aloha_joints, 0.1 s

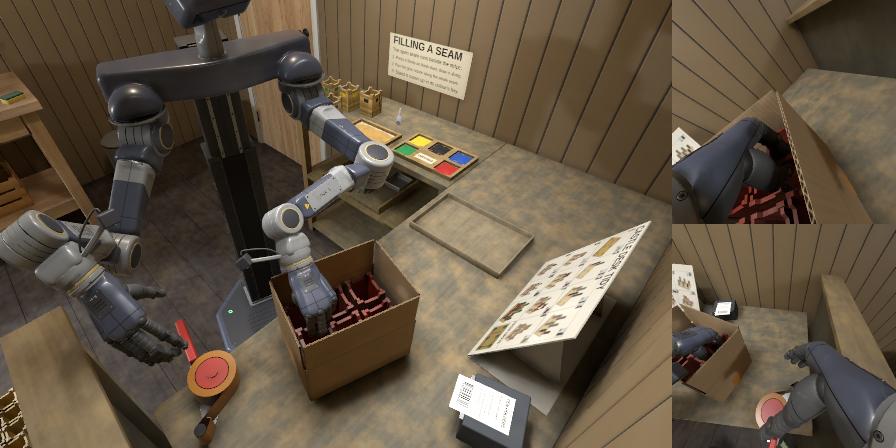R joints 32 64 -15 75 53 -107 14, 572 -261 302, -17 49 -86, 99 9 -14, 96, tips 15 -12 123, 21 106 124, 4 107 125, -13 107 122, -29 105 102. L joints 8 75 -83 74 32 -76 72, 620 -17 158, 13 0 -99, -99 -5 -13, 2, tips 14 -36 123, 23 -53 125, 6 -54 125, -10 -43 56, -22 -42 51. Torso joints 611. Base. Camera 1048 -147 862, -67 31 -67, 44 90 -3
[0.143, 1.311, -1.445, 1.287, 0.560, -1.324, 1.248, 0.02, 0.014, -0.036, 0.123, 0.023, -0.053, 0.125, 0.006, -0.054, 0.125, -0.010, -0.043, 0.056, -0.022, -0.042, 0.051, 0.561, 1.114, -0.263, 1.302, 0.920, -1.871, 0.248, 1.00, 0.015, -0.012, 0.123, 0.021, 0.106, 0.124, 0.004, 0.107, 0.125, -0.013, 0.107, 0.122, -0.029, 0.105, 0.102, 0.611, 0.000, 0.000, 0.000]

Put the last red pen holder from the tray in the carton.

[0.150, 1.270, -1.481, 1.277, 0.522, -1.283, 1.279, 0.00, 0.016, -0.054, 0.117, 0.022, -0.045, 0.122, 0.006, -0.045, 0.120, -0.010, -0.043, 0.056, -0.022, -0.042, 0.051, 0.561, 1.115, -0.262, 1.302, 0.920, -1.872, 0.249, 1.00, 0.015, -0.012, 0.123, 0.021, 0.106, 0.124, 0.004, 0.107, 0.126, -0.013, 0.107, 0.122, -0.028, 0.104, 0.102, 0.611, 0.000, 0.000, 0.000]
